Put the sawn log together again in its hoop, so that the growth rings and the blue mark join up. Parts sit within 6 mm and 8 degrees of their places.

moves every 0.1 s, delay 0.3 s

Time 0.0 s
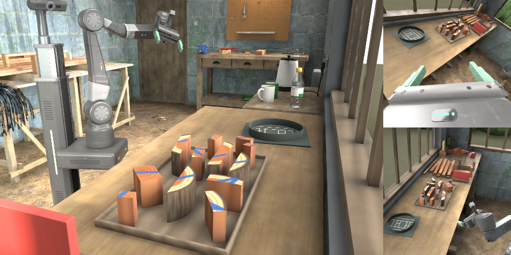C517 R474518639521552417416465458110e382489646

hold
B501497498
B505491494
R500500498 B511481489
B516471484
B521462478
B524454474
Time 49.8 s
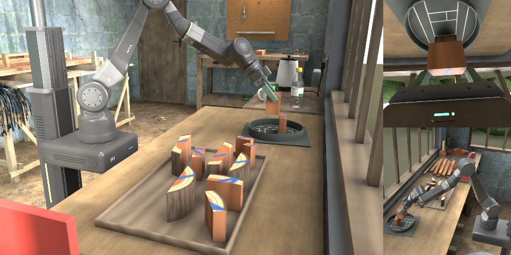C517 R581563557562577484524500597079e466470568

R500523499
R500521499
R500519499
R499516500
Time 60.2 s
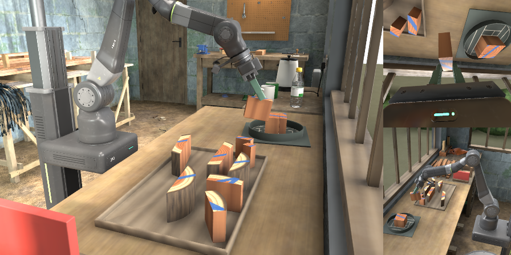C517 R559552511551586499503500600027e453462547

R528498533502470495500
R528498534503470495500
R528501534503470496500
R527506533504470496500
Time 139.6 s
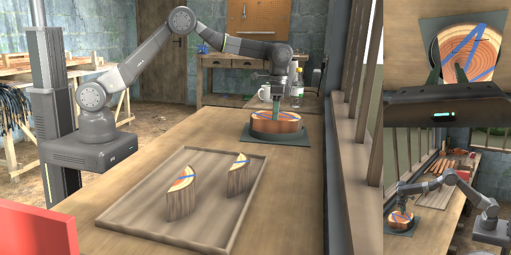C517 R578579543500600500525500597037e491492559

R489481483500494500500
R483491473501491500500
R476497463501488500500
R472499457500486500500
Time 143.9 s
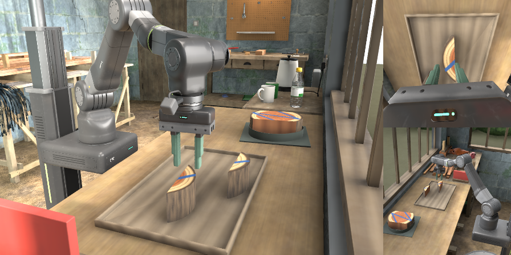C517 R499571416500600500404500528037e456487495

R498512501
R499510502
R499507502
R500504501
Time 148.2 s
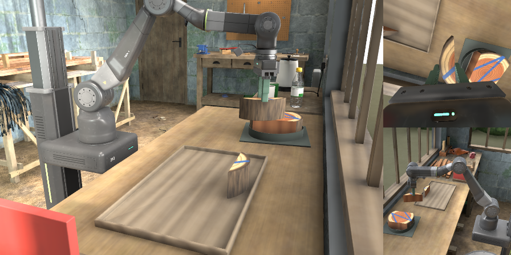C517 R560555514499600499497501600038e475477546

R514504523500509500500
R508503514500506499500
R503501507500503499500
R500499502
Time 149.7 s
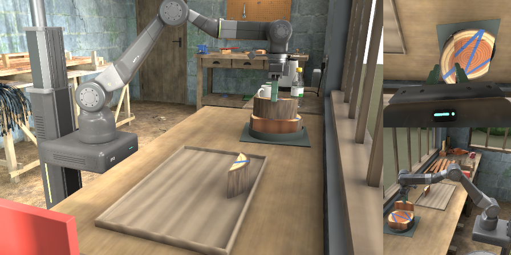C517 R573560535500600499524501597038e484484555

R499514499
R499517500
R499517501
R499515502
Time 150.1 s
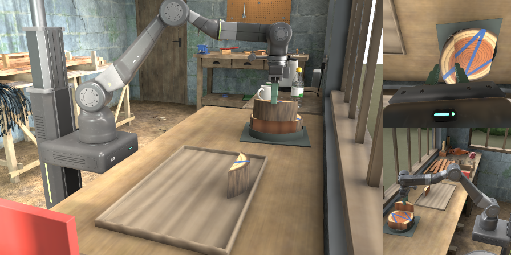C517 R573563535500600499524501597038e485485555

R499511502
R499509501
R499508500
R499508500
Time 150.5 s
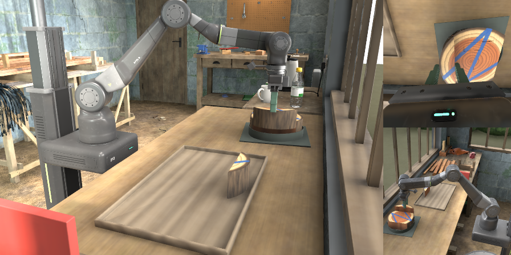C517 R573570535500600499524501597038e486486555

R499509500
R499510500
R499509500
R499507500
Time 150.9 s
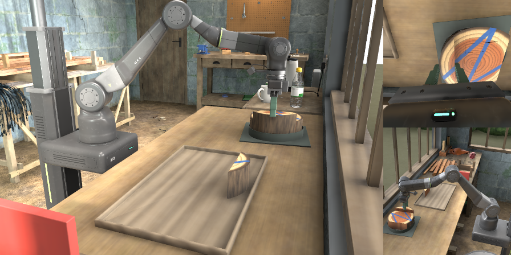C517 R573574536500600499524501597038e487487556

R498505500
R498503499
R499500499
hold
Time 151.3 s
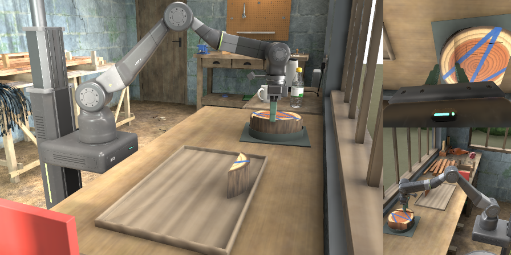C517 R574578536500600499524501597038e488489556

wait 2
R499499500500500500510
R499499500501500500508
hold
R499499499500500500500
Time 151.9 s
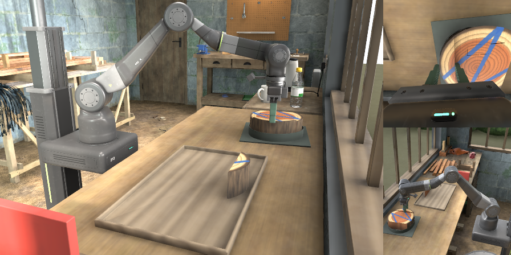C517 R574579535500600499524501597038e488489555

hold
R498499500
R498493500
R499483500
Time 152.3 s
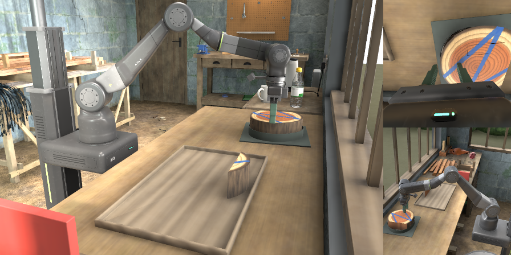C517 R574579535500600499524501597046e488489555

R498476497500498500500
R495476493500496502500
R491482483501493504500
R485492472502488507500
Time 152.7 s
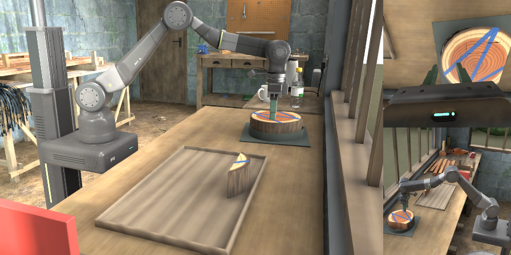C517 R573575535500600499524501597046e488488555

R480497462501483510500
R477499455500479511500
R475499451500478512500
R474499449499478513500
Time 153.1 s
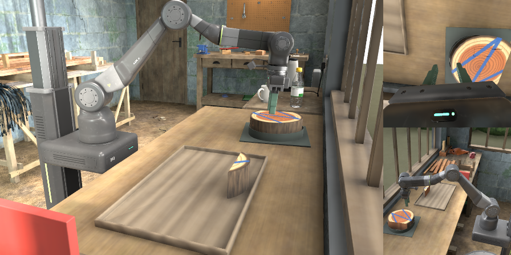C517 R569569527492600500510500600046e487487552

R475499448497477512500
R475498448496477512500
R476498448496477512500
R477498448495477511500
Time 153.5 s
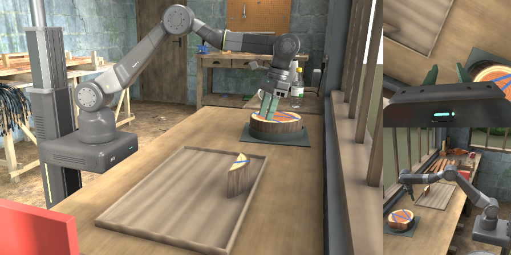C517 R559569505475597494477500597046e489492543

R477498448493477510500
R477497448492477510500
R478498448491477509500
R478500447491477508500
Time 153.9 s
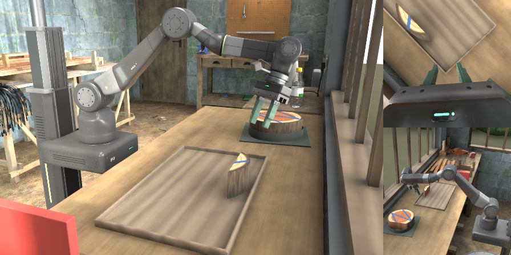C517 R549568483464591478446500584046e490494536

R479501448490478508500
R481501450490479507500
R484501457491481505500
R487500466492484503500
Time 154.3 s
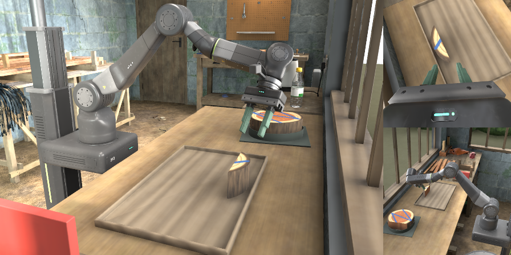C517 R540568460464582455421500562046e486492530

R491501476494488502500
R494501484496493501500
R497500492498496500500
R498499498
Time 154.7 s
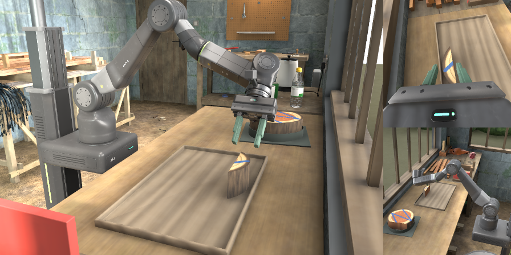C517 R534569443472573437408499540046e481489525

hold
hold
hold
hold
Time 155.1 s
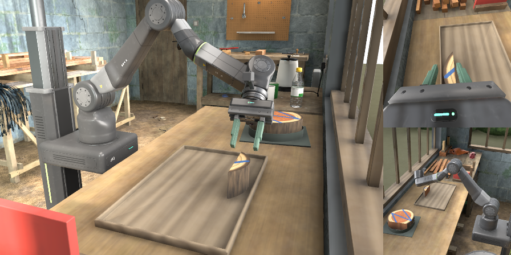C517 R533569440475571434406500535046e479487523

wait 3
R499506501500500500508
R498512501
R498515501
R498514501
R498513501
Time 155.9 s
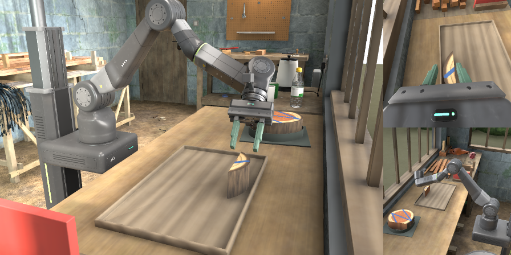C517 R533571440475571434406500535046e479488523

R498510501
R499507501
R500504501
R500502501
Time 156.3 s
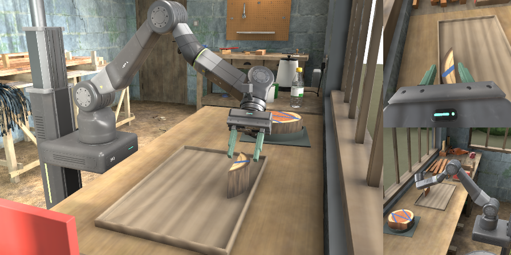C517 R532577440475571434406500535054e481490522

hold
hold
R499499500
R499499500500500500460
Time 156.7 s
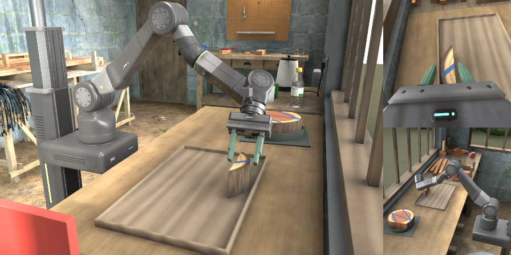C517 R533579440475571434406500535054e482491522

R499499500500500500460
R499499501499500500460
hold
R499499501500500500460
hold
R499497501
R499489501
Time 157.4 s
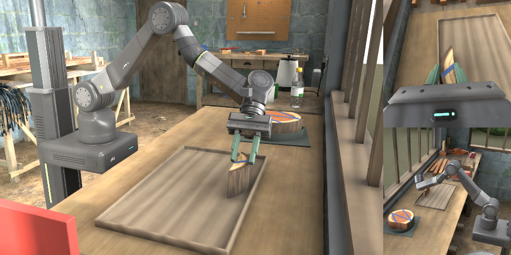C517 R532579440475571434406500535036e482491522

R500478500
R500467500
R500459502
R502456506500498500500
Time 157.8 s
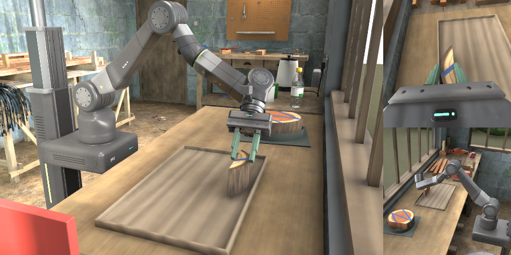C517 R532576440475571434406500535036e481490522

R504461512500496500500
R509470523499492500500
R514479533499488500500
R517488542500485500500
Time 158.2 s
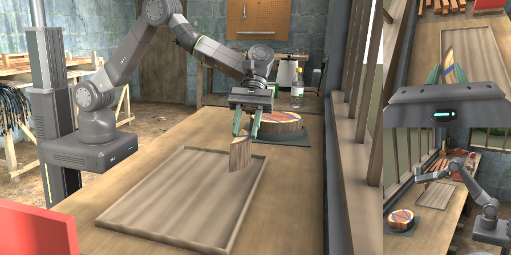C517 R533560441476571434406500533036e477484525

R519494547500483500500
R521498550500482500500
R521499550500482500500
R521499550501482500500
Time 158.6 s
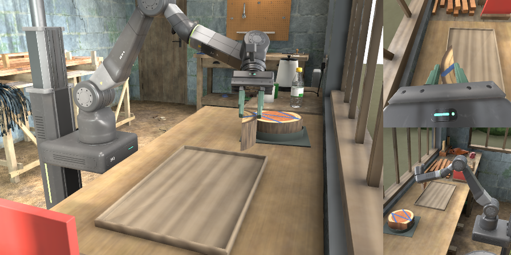C517 R541552459491570430401500512036e470475537

R521499550501482500500
R521499550500482500500
R520499550500482500500
R520499551501482499500
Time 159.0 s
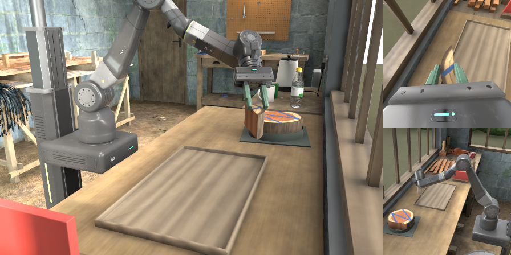C517 R549552478508571430401500488036e467471544

R520499551501482499500
R520499550500482500500
R520499550500482500500
R520499551500482500500
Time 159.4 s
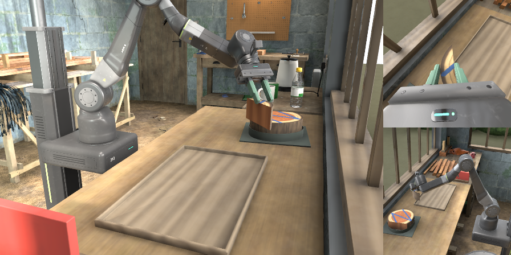C517 R558552499527571435407500463036e464468553

R520499551500482500500
R520499551501482500500
R520499551501482500500
R519499552500482499500
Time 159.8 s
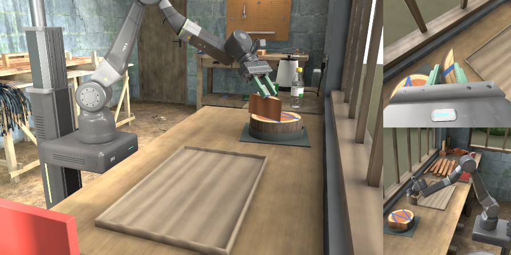C517 R567552521543571444420500439036e463467560

R519499552500482499500
R519502551500482500500
R519506551500482500500
R518508549501483500500
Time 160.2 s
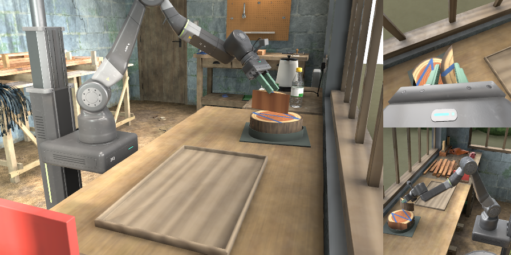C517 R576553544556571457439500421036e463467566

R516506546501484499500
R513505538500486499500
R510504530500489500500
R506503520501493500500
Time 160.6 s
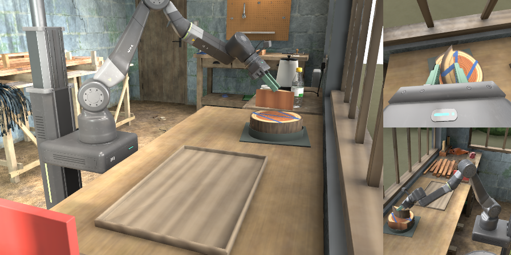C517 R584556565565571473461500408036e466470572

R503502512500496500500
hold
hold
hold
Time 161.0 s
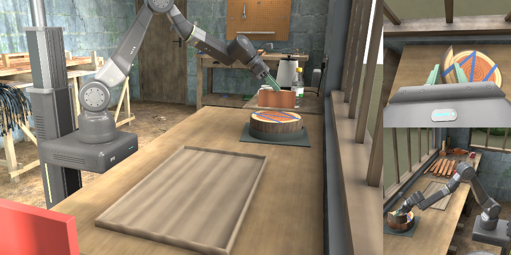C517 R588558577568571483475501403036e468473576

hold
hold
hold
R498498498
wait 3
R500503500
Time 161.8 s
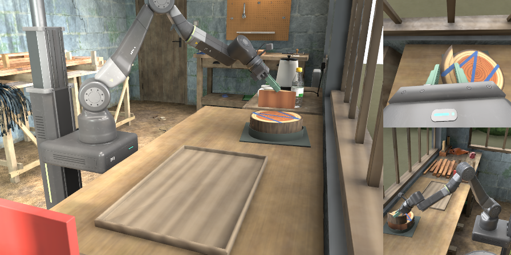C517 R588558578568571483476500403036e469473577

R500508499500499499500
R500514499
R499517499
R498517499
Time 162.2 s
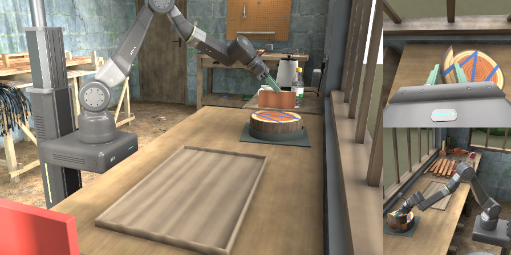C517 R589559578568571483476500403036e469473577

R498515497
R498512497
R498509498
R498508499500500500500
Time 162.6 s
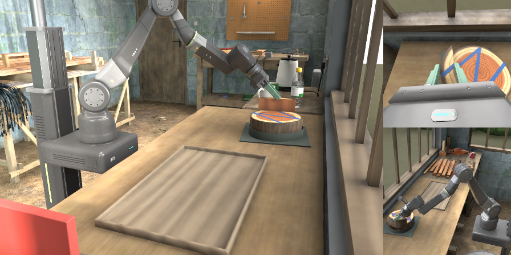C517 R589567577569571483476500403036e472476577

R499508499
R499510499
R499510500
R498508500
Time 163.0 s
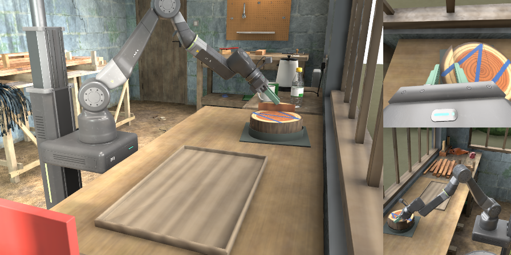C517 R588571577569571483476501403036e474477576

R498506499
R499504499
R499503499
hold
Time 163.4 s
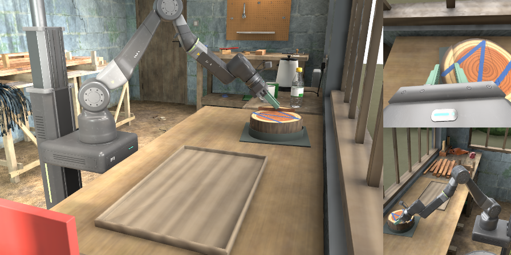C517 R588576577569571483476500403036e477479576

hold
hold
R499499499500500500540
R499499499500500500540
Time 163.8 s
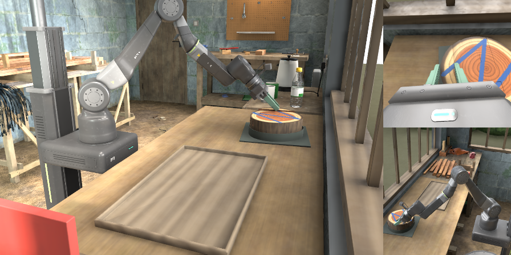C517 R589577577569571483476500403036e478480576

R499499499500500500540
R499498499500500500540
R498498500500500500540
R498499500500500499540
R499500500500500499534
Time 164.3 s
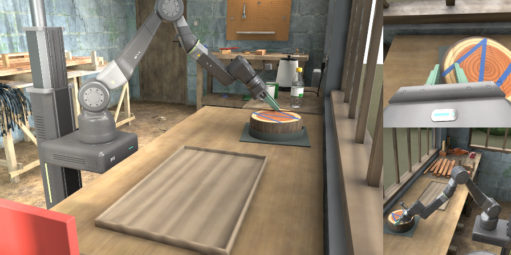C517 R589578577568571483476500403037e478480576

R499499499
hold
hold
R499493500
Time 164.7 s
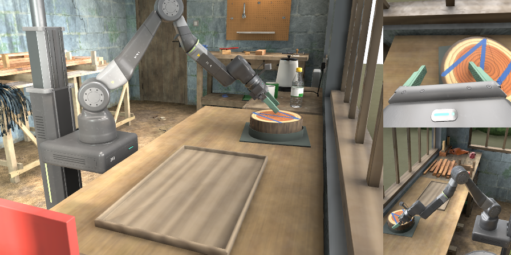C517 R588577577569571483476500403110e478480576

R499483500
R498476500500501500500
R496474499500503501500
R493480500501506502500
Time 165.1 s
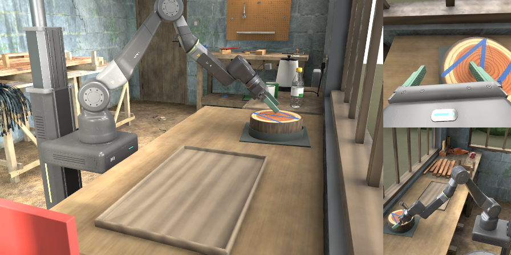C517 R589577577569571483476500403110e477480576

R489490501501510502500
R485493501501513503500
R483486501501516504500
R481476502501517504500
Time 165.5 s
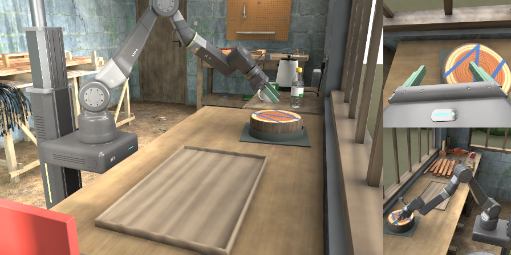C517 R587567577566572480470501405110e472475578

R480469502502517504500
R480465502502518503500
R480464502502518503500
R481465503502517503500
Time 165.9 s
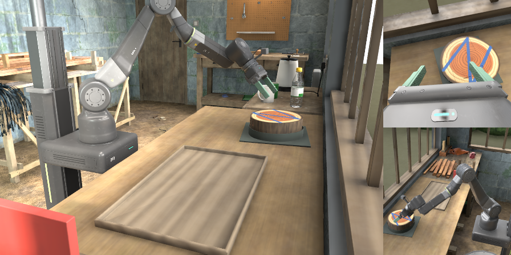C517 R580560578556576467449500414110e467472581

R482466502503516503500
R484470502503515503500
R486475501502512502500
R490482501501508502500
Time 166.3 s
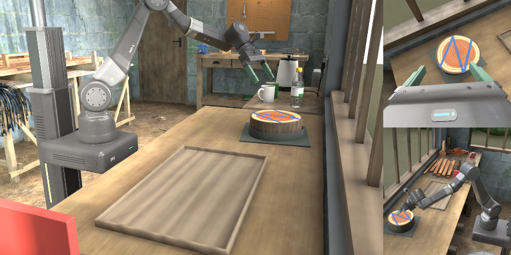C517 R572545579543579457429500430110e462470583

R493488501501506501500
R496494500
hold
hold
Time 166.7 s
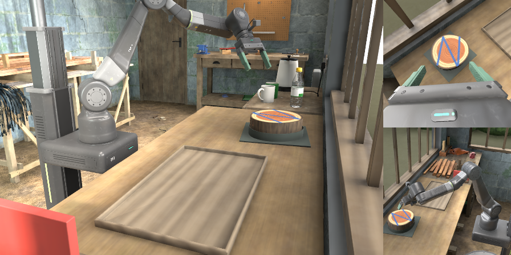C517 R567536580533582453419500442110e461469583

hold
hold
hold
hold
